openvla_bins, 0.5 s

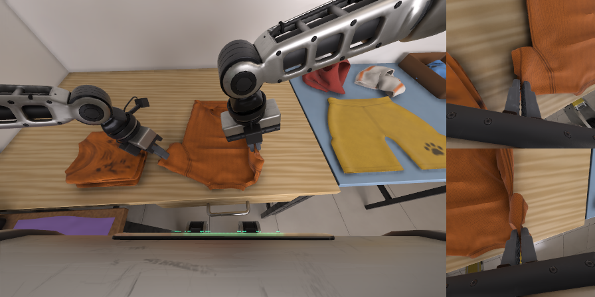R 82 -7 386, 28 51 82, 96 -22 -19, 5. L -184 18 456, 34 49 80, 84 22 -50, 5. Base. Head 0 58. Camera 1233, 0 -53 -85

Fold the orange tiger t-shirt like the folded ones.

101 139 144 134 159 150 16 128 128 128 128 128 128 16 128 128 128 128 128
